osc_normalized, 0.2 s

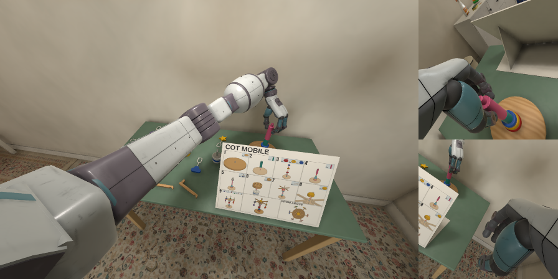R 618 -411 360, 0 1 -100, 92 39 0, 38, tips 21 29 153, 34 87 154, 9 87 154. L 904 52 187, 1 0 -100, 37 93 1, 23, tips 23 -37 153, 34 -81 154, 8 -80 154. Base. Head 30 42. Camera 219 38 646, 64 37 -67, 50 -87 0

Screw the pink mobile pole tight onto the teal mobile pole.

[0.000, 0.000, 0.000, 0.000, 0.000, 0.000, 0.36, 0.000, 0.000, 0.000, 0.000, 0.000, 0.000, 0.000, 0.000, 0.000, -0.006, -0.001, -0.001, 0.004, -0.003, 0.452, 0.53, 0.000, 0.019, 0.001, 0.000, -0.021, 0.002, 0.000, -0.020, 0.000, 0.000, 0.000, 0.000, 0.000, 0.000]
